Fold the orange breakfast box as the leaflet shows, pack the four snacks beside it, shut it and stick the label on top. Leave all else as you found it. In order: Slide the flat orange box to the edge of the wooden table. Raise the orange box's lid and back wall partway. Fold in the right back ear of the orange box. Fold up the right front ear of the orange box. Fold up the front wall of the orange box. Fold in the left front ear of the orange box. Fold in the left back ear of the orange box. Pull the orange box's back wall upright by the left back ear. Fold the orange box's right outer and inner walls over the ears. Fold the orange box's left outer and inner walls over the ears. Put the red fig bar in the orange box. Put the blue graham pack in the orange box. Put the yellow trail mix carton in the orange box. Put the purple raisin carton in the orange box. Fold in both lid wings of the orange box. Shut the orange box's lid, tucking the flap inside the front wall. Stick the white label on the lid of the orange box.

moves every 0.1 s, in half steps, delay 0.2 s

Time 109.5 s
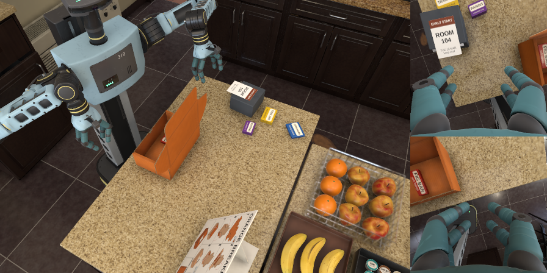C554 R408706397517597483431500427030t519477631i519523631m481522631r481477631e330681386 L504709483521595479430500429090t519554631i519447632m481448632r481553631e498678568

L642532434478512478500e512504477
L644532432478512478500
L644530432478512478500
L644530432478512480500
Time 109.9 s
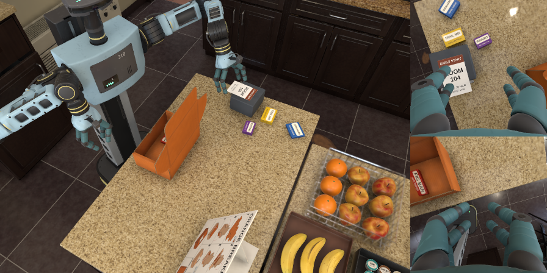C554 R408706397517597483431499427030t519477631i519523631m481522631r481477631e330681386 L531715470529589465424499434095t519556631i519444631m481445631r481556631e501680563

L644532432478512480500
L644532432476512480500
L644530432476510480500e523512426
L644530432475510482500e522518412
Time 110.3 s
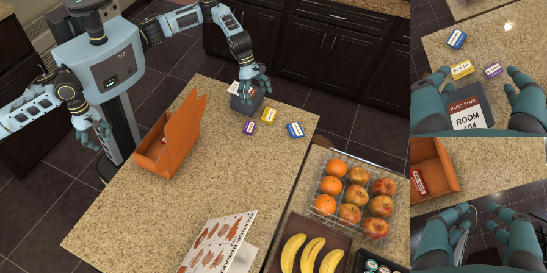C554 R408706397517597483431499427030t519477631i519523631m481522631r481477631e330681386 L555720458534581453420499440095t519556631i519444631m481445631r481556631e505681554

L642530432475510482500
L638534436475510482500
L617542444479508484500
L592550458483506486500
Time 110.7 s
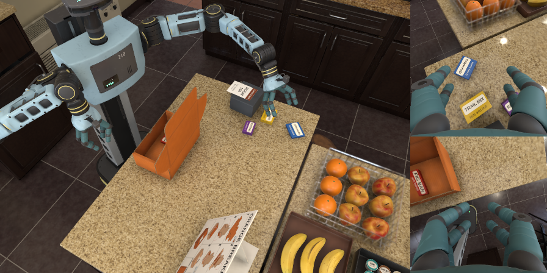C554 R408706397517597483431499427030t519477631i519523631m481522631r481477631e330681386 L576724448537573442416499445095t519556631i519444631m481445631r481556631e508683542

L556552475
L529544488493500493500
L510528497
hold
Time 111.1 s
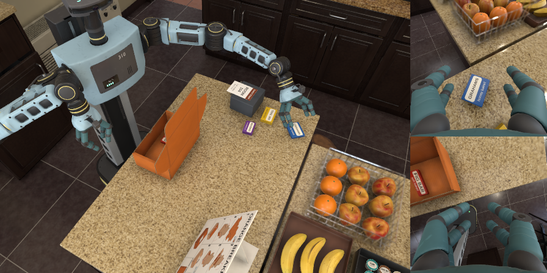C554 R408706397517597483431499427030t519477631i519523631m481522631r481477631e330681386 L592733441539565435414500449095t519556631i519444631m481445631r481556631e508694522

hold
hold
hold
hold
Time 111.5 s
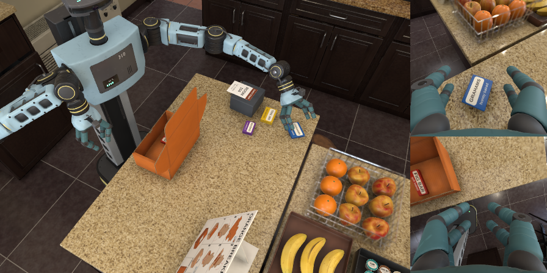C554 R408706397517597483431500427030t519477631i519523631m481522631r481477631e330681386 L592735440540564434414500448095t519556631i519444631m481445631r481556631e508695521

hold
L496496502
hold
hold
L496498504
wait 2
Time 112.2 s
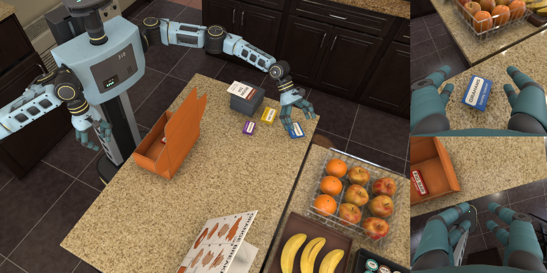C554 R408706397517597483431500427030t519477631i519523631m481522631r481477631e330681386 L592735440540564434414500448095t519556631i519444631m481445631r481556631e508695521

hold
L498516502t500489500i500512500m500511500r500488500
L498534502
L500550504t500489500i500511500m500511500r500488500
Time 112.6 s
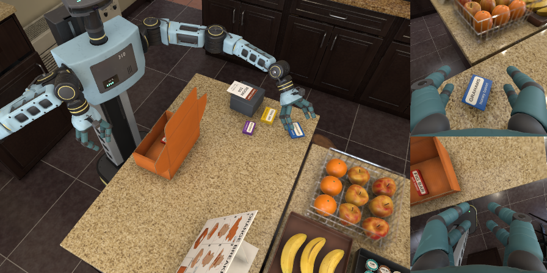C554 R408706397517597483431499427030t519477631i519523631m481522631r481477631e330681386 L592735441540564434414500448095t519556631i519444631m481445631r481556631e508695522

L500554504t500489500i500511500m500511500r500488500
L500546504t500489500i500511500m500511500r500488500
L498532502t500499500i500502500m500502500r500498500
L496516502t500496499i500507499m500507499r500493499
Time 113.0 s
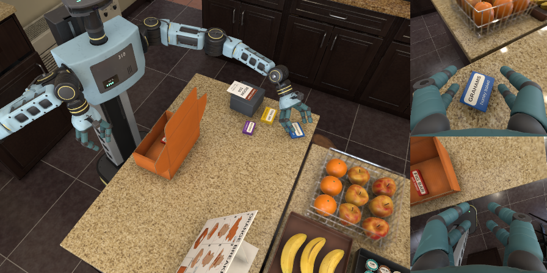C554 R408706397517597483431500427030t519477631i519523631m481522631r481477631e330681386 L592742441540564434414500448071t519543631i519456631m481456631r481543631e507698521

Lt500499500i500501500m500501500r500499500
Lt500494499i500507499m500507499r500493499
Lt500496500
Lt500496500i500506500m500507500r500492500
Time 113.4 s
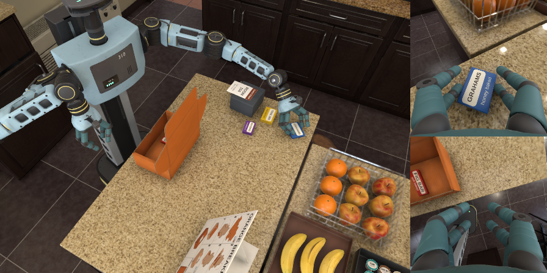C554 R408706397517597483431500427030t519477631i519523631m481522631r481477631e330681386 L592746441540564434414500448057t519536631i519463631m481462631r481537631e507701520

Lr500493500
Li500502500
Lt500501500i500498500m500504500r500497500
Lm500505500r500496500
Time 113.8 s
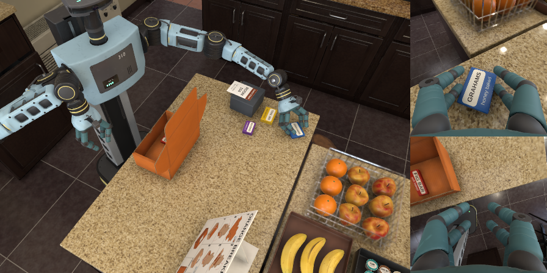C554 R408706397517597483431500427030t519477631i519523631m481522631r481477631e330681386 L592746441540564434414500448048t519532631i519468631m481463631r481537631e507701520

Lm500506500
Lr500495499
Lm500507499r500494499
Lm500508499
Lr500493500
Lm500508499r500492500
Lm500509499r500491500
hold
Lr500490499
L498480502m500510499r500489499
L498448502
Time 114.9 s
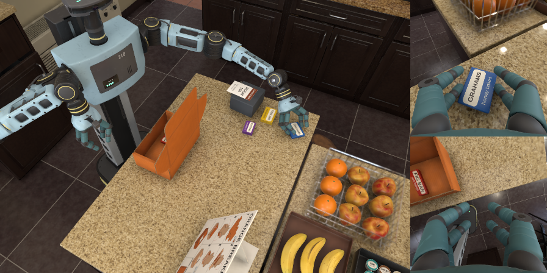C554 R408706397517597483431500427030t519477631i519523631m481522631r481477631e330681386 L592746441540564434414500448050t519533631i519467631m481464631r481537631e507701520

L490414505500502500500m500511499r500488499
L471396514502504500500
L441402527502508500500m500512498r500487498
L408424542502512502500
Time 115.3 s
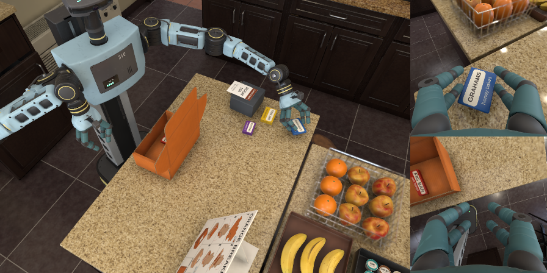C554 R408706397517597483431500427030t519477631i519523631m481522631r481477631e330681386 L591736441539564434414500449050t519533631i519467631m481464631r481537631e508695524

L379448556506518505500m500513498r500486498e492456634
L360464562511520507500e483466627
L352472563523522512500m500514499r500485498
L348476563535522517500
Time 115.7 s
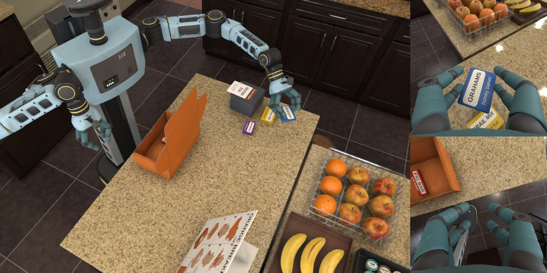C554 R408706397517597483431500427030t519477631i519523631m481522631r481477631e330681386 L577725448535566433411501454050t519533631i519467631m481464631r481536631e508689540

L350474563548524520500
L350474561560524521500m500515498r500484497
L350474561562524521500
L350474561559522519500m500516498r500483497
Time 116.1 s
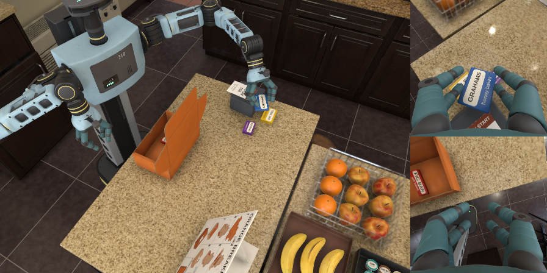C554 R408706397517597483431499427030t519477631i519523631m481522631r481477631e330681386 L549721459519583448405501467050t519533631i519467631m481464631r481536631e504683556

L350476561547522514500r500483497e491474511
L348478559531522509500m500517497
L347484549518522506500r500482497
L345494531510522503500m500518497
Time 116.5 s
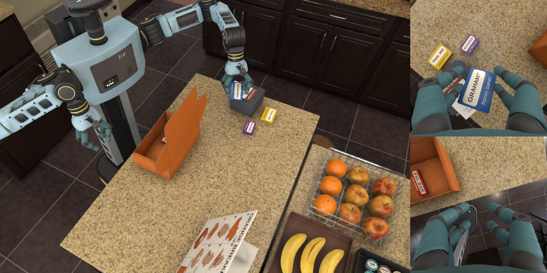C554 R408706397517597483431500427030t519477631i519523631m481522631r481477631e330681386 L524717469507595471402501479050t519533631i519467631m481464631r481536631e502680559

L343504508506522503500r500481497
L343510486504522502500
L351510461502524504500m500519496
L365508436500524504500r500480496e517458415
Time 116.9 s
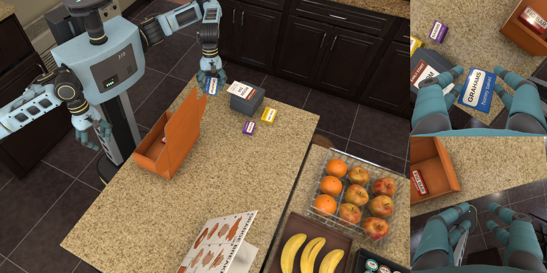C554 R408706397517597483431499427030t519477631i519523631m481522631r481477631e330681386 L501717472504596474401502489050t519533631i519467631m481464631r481536631e501680562

L385500410500524504500e516446385
L404492383500522502500m500519496r500479496e508442358
L419486364500522502500m500520496e498450343
L424484355498522502500e484460338
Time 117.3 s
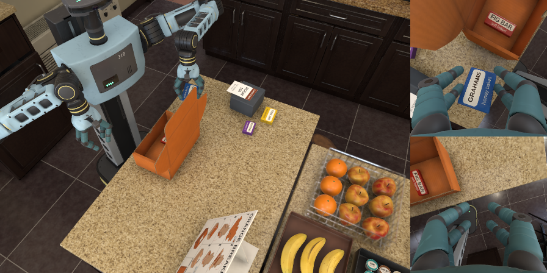C554 R408706397517597483431499427030t519477631i519523631m481522631r481477631e330681386 L480718461500597475400501502050t519533631i519467631m481464631r481536631e504673550

L426482353494522503500r500478495e473474347
L428482353490522503500m500521496e464486358
L430482357475522506500r500477495e468500387
L434484364459522510500e477512420
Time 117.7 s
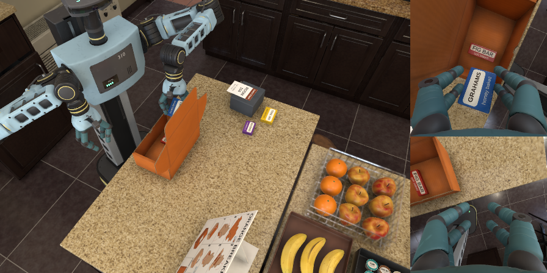C554 R408706397517597483431499427030t519477631i519523631m481522631r481477631e330681386 L467715434496597474401500516050t519533631i519467631m481464631r481536631e501665518

L442496379447518513500m500522496r500477495e496530455
L455514400440514517500r500476495e510544479
L466544429446512515500
L478576458461508511500m500523495
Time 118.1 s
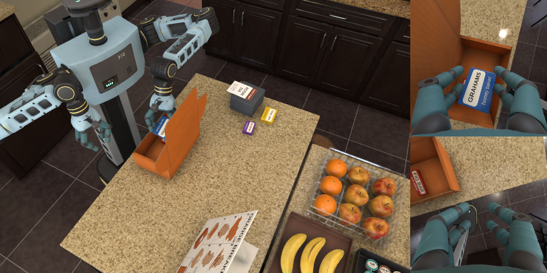C554 R408706397517597483431500427030t519477631i519523631m481522631r481477631e330681386 L457714412487587453403500526050t519533631i519467631m481464631r481536631e499668507

L486604481477506506500r500475494
L493618493
L496616500m500524495
L498604502498500502500r500474494
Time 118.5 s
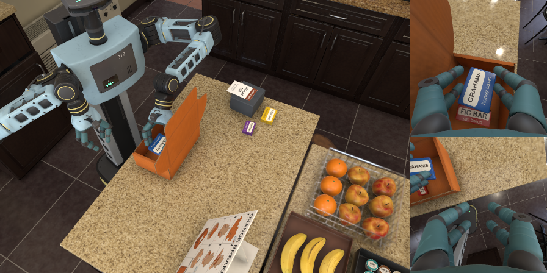C554 R408706397517597483431500427030t519477631i519523631m481522631r481477631e330681386 L454729406481577439405500530050t519533631i519467631m481464631r481536631e501677506

L500580504
L500554504m500525495
L500530504e497510492
Lr500473493
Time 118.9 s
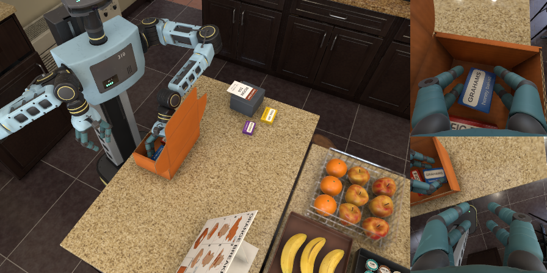C554 R408706397517597483431500427030t519477631i519523631m481522631r481477631e330681386 L454743406481577439405500530050t519533631i519467631m481464631r481536631e502684504

Lm500526494
L500500502r500472493
hold
Lm500527494
Lr500472493
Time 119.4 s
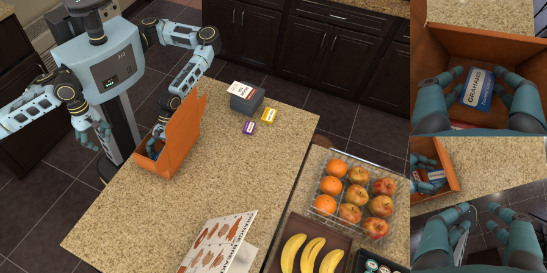C554 R408706397517597483431500427030t519477631i519523631m481522631r481477631e330681386 L454746406481577439405500530050t519533631i519467631m481464631r481535631e502685504

Lr500471493
hold
L502500502m500528493
hold
Lm500529493r500470492
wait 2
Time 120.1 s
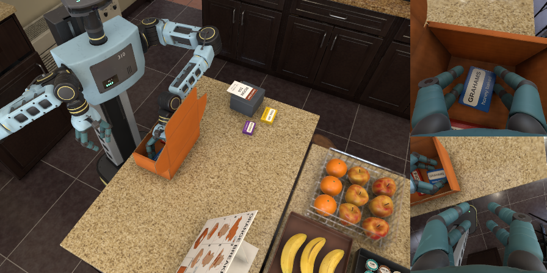C554 R408706397517597483431500427030t519477631i519523631m481522631r481477631e330681386 L454746406481577439405500530050t519533631i519467631m481465631r481535631e502685504

Lt500513500i500487500m500517497r500481497
Lt500525500i500475500m500503502r500495502
Lt500528501i500472501m500493506r500505506
Li500476500m500488506r500511506
Lt500512499m500481503r500519503
Lm500478498r500524499
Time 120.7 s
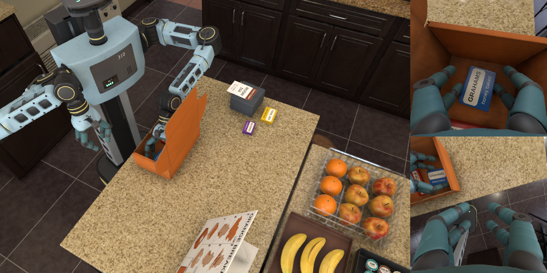C554 R408706397517597483431500427030t519477631i519523631m481522631r481477631e330681386 L454746406481577439405500530090t519554632i519448632m481462633r481537633e502685504

Lm500481495r500526495
L500504502i500496498r500521493
Li500496498m500493496r500516493
Lr500506496
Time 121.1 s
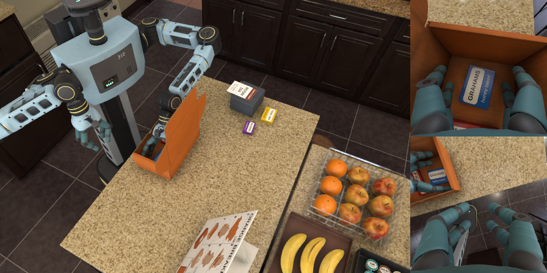C554 R408706397517597483431500427030t519477631i519523631m481522631r481477631e330681386 L454746406481577439405500530112t519566631i519436632m481441635r481557636e502685504

L498480504r500501498
L495448506i500496498
L493408507i500496499
L493378511504500498500i500496499r500501499
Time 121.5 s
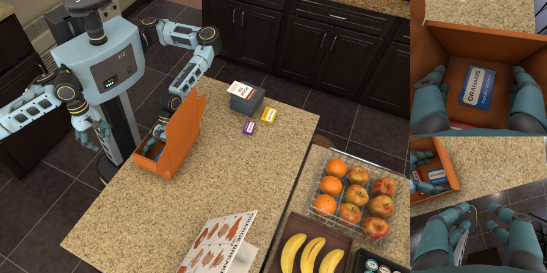C554 R408706397517597483431500427030t519477631i519523631m481522631r481477631e330681386 L454746406481577439405500530112t519566631i519435631m481435631r481566632e502685504

L494374522514496497500
L499390536533492493500
L503422554551488488500r500503499
L508452573572484482500i500502500r500501500
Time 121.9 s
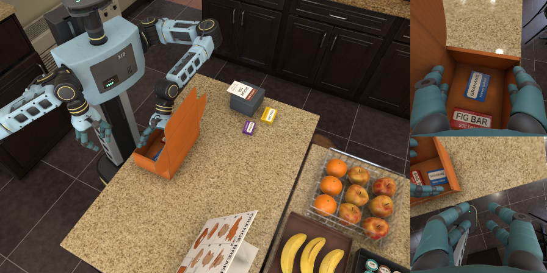C554 R408706397517597483431500427030t519477631i519523631m481522631r481477631e330681386 L454729407482578440404500529112t519566631i519432631m481434631r481564631e501677506

L512472593576482483500e458442472
L519482610570478484500i500503501
L525484629551474490500
L530486645531470495500
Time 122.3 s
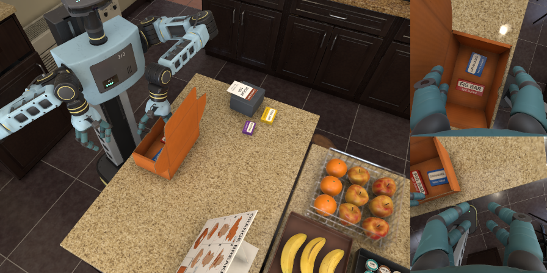C554 R408706397517597483431500427030t519477631i519523631m481522631r481477631e330681386 L455718420494596474402499520112t519566631i519433631m481434631r481567631e495664503

L532486657516466497500
L532488663506464499500e536492636
L536488662504464500500e529502647
L541492656504464500500e521516652
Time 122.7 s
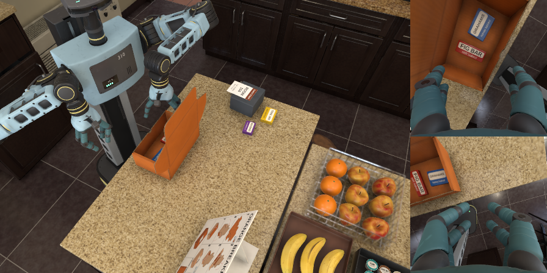C554 R408706397517597483431500427030t519477631i519523631m481522631r481477631e330681386 L460716444500599490400500502112t519566631i519434631m481434631r481567631e499661519

L556498641504466500500e515536650
L580510619504466500500e508554641
L606520596504464500500e501564629
L628528577502464500500
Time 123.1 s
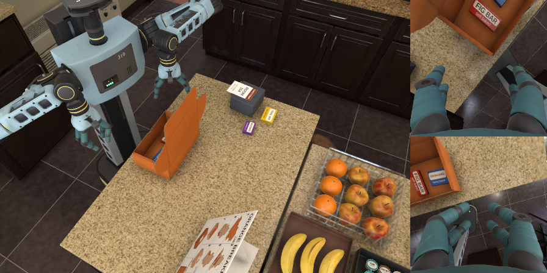C554 R408706397518597483431500427030t519477631i519523631m481522631r481477631e330681386 L466714467501599490401500485112t519566631i519434631m481434631r481567631e502663539

L641532564502464500500
L648534557502464498500
L651526543502464498500
L651514523502464498500
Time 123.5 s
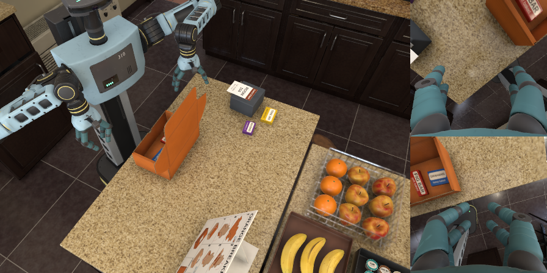C554 R408706397517597483431500427030t519477631i519523631m481522631r481477631e330681386 L488719482502600491407498463112t519566631i519434631m481434631r481567631e500678563

L649496497502464498500
L649478473502464496500e516474453
L648466457499466494500
L647458449493466489500
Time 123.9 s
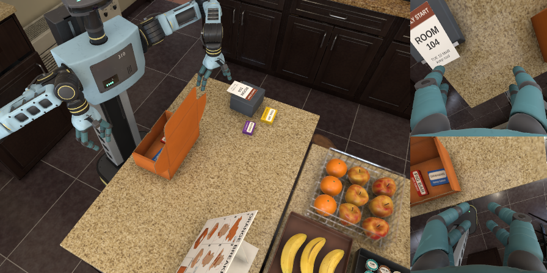C554 R408706397517597483431500427030t519477631i519523631m481522631r481477631e330681386 L513720485503600492417498445112t519566631i519434631m481434631r481567631e501680562

L645460446485464483500
L641464446478464474500
L629482445477464470500
L613510442479464470500e510496449
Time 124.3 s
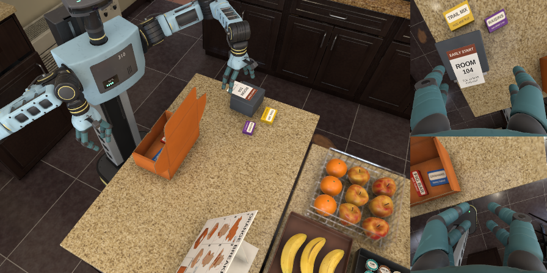C554 R408706397517597483431499427030t519477631i519523631m481522631r481477631e330681386 L535715478508599490427499432112t519566631i519434631m481434631r481567631e503675553

L600544440484464477500e511502441
L591578444493466487500
L583598451498470496500
L574604462500474500500
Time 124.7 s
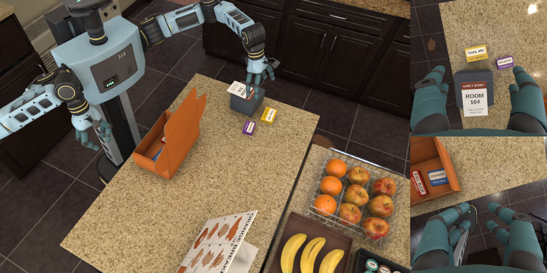C554 R408706397517597483431499427030t519477631i519523631m481522631r481477631e330681386 L557716467526595482445500417112t519566631i519434631m481434631r481567631e506675541

L554594475500482500500
L533574489
L514548497500496498500
L504526502
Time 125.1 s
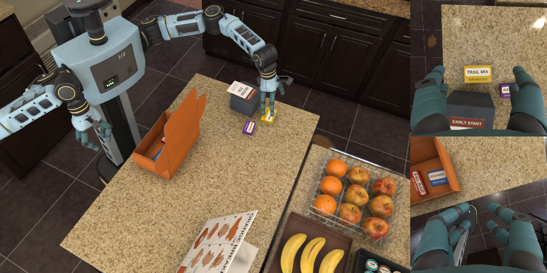C554 R408706397517597483431499427030t519477631i519523631m481522631r481477631e330681386 L569732461527595487457499410112t519566631i519434631m481434631r481567631e507680529

L500510502500498498500
hold
L498500502
hold
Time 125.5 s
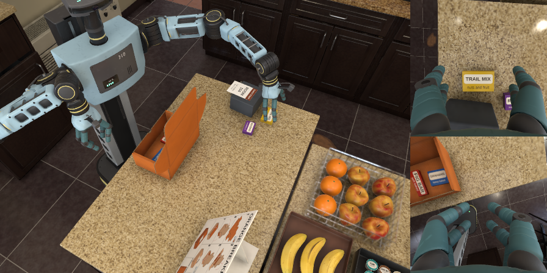C554 R408706397517597483431500427030t519477631i519523631m481522631r481477631e330681386 L570737460528595487458500409112t519566631i519434631m481434631r481567631e508682528

L498500502t500494500i500506500m500506500r500493500
L500514502t500488500i500512500m500512500r500487500
L500532502t500488500m500512500
L500548502t500488500i500511500m500511500r500488500
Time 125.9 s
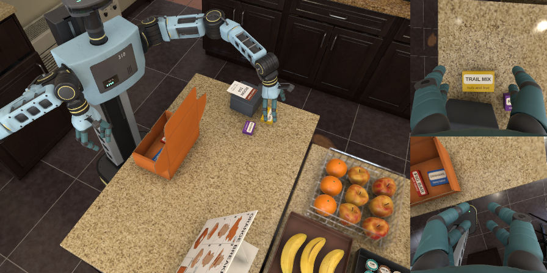C554 R408706397517597483431500427030t519477631i519523631m481522631r481477631e330681386 L570737460528595487458500409110t519563631i519437632m481437631r481564631e508681528

L500552502t500489500i500511500m500511500r500488500
L500546504t500498500i500502500m500503500r500497500
L500532502t500496500i500506500m500506500r500493500
Lt500497500r500497500
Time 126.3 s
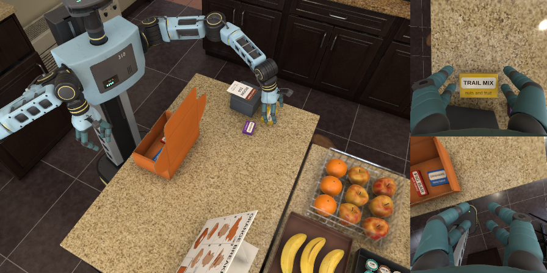C554 R408706397517597483431500427030t519477631i519523631m481522631r481477631e330681386 L570746460528595487458500409081t519548631i519451632m481451631r481548631e508685528

L498506502i500503500
L498500502t500499500i500500499m500501500
L498500502500498500500t500498500i500504500m500506500r500494500
hold
Lt500496500i500506500m500507500r500492500
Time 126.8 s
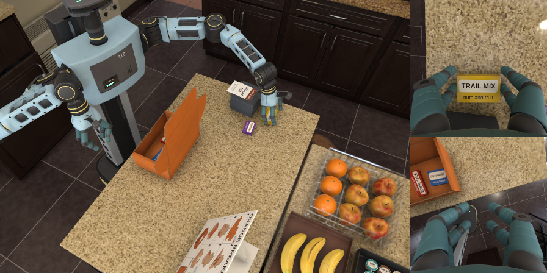C554 R408706397517597483431500427030t519477631i519523631m481522631r481477631e330681386 L570748461528595487458500409076t519545631i519453631m481453631r481547631e508686528

Lt500501500i500500499m500502500r500499500
Lt500501500i500498500r500499500
Lr500498500
Lm500503500
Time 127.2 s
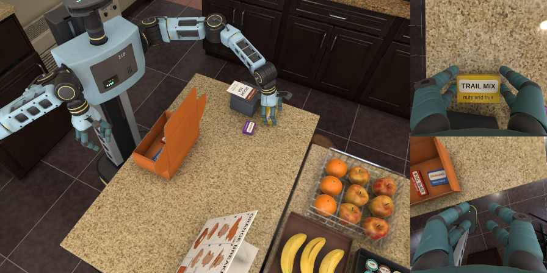C554 R408706397517597483431500427030t519477631i519523631m481522631r481477631e330681386 L570748461528595488459500409069t519543631i519458631m481454631r481546631e508686528

hold
Lm500504500
Lr500496501
Lm500504500
hold
Lm500505500
Lr500495500
hold
Lm500505500
Lm500506500r500495500
Lr500494500
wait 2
L496464502m500507501r500494500
L496426502
L494384501r500493500
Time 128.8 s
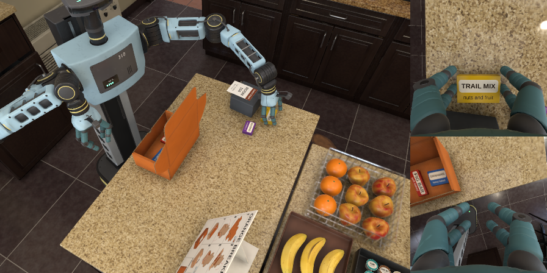C554 R408706397517597483431500427030t519477631i519523631m481522631r481477631e330681386 L570748461528595487459500409074t519544631i519455631m481454631r481546631e508686528

L486368505
L461376511m500507500e490446523
L430400518500502500500m500508500
L393434529
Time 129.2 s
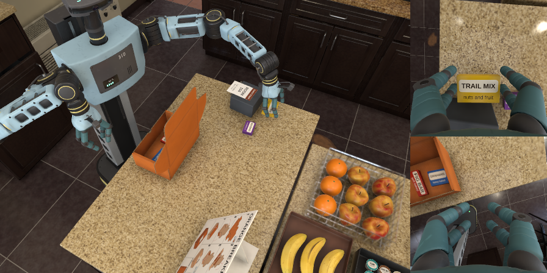C554 R408706397517597483431499427030t519477631i519523631m481522631r481477631e330681386 L569730461528595487459500409074t519544631i519455631m481454631r481546631e507678530

L364460538r500492500
L346478543
L338484544m500508500
L336486542502502502500
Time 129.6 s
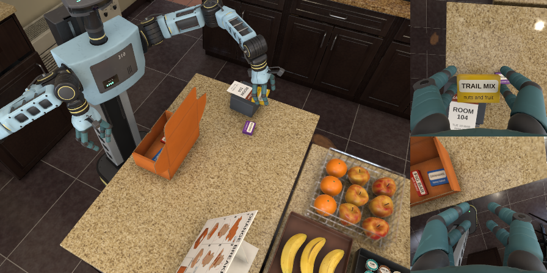C554 R408706397517597483431500427030t519477631i519523631m481522631r481477631e330681386 L552719465529595487458500409074t519544631i519455631m481454631r481546631e505674545

L336488540e483496557
L336492534m500509500r500491500
L335496524502502504500
L335504508
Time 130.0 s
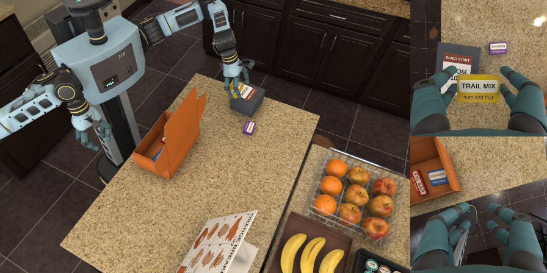C554 R408706397517597483431500427030t519477631i519523631m481522631r481477631e330681386 L525716471529595486457500410074t519544631i519455631m481454631r481546631e502674555

L336512492m500509499
L344516472502502502500
L354514451e501442402
L376508421r500490500e491436371
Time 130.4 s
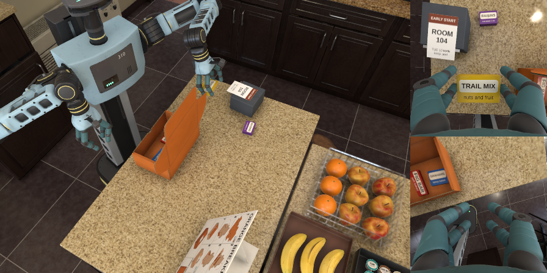C554 R408706397517597483431499427030t519477631i519523631m481522631r481477631e330681386 L501716472529595486457500410074t519544631i519455631m481454631r481546631e502671554

L399500395500502504500m500510500e481442354
L417496368e470456343
L430492355498504504500e458470342
L437494352
